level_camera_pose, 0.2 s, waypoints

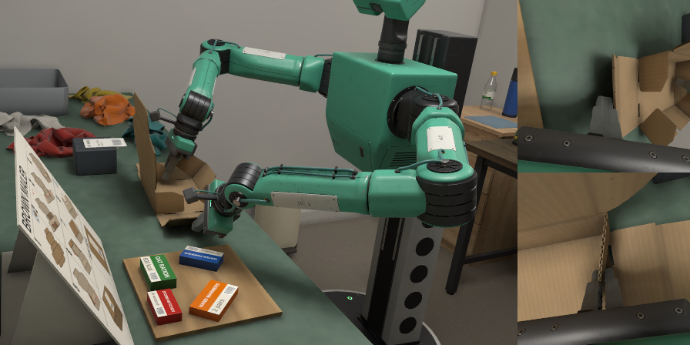R -211 550 1382, -34 93 -14, -35 1 94, 6. L -91 547 1085, -48 72 51, -7 -61 79, 0. Base. Camera 1395, 3 35 94, 100 -8 0
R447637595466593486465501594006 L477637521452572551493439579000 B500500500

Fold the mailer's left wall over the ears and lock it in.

R449639593466593486463500593000 L474630527453578540488449585000
